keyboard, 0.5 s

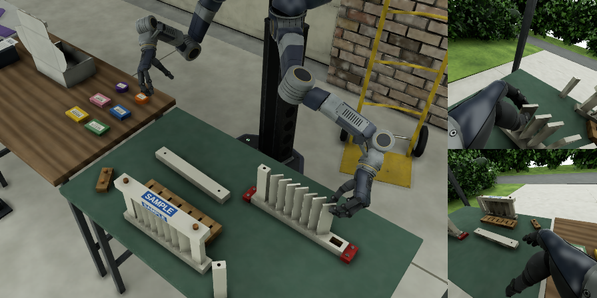R -255 925 1323, 53 77 -36, -57 0 -82, 96, tips 15 -12 123, 21 106 124, 4 106 125, -13 107 122, -28 104 102. L 298 972 763, -77 62 -16, -19 1 98, 9, tips 14 -34 124, 24 -57 126, 6 -59 125, -10 -42 57, -22 -41 51. Base. Camera 1109, -1 69 72, 100 2 0

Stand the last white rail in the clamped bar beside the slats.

L> d4 ring 0 1 6 little 0 1 4
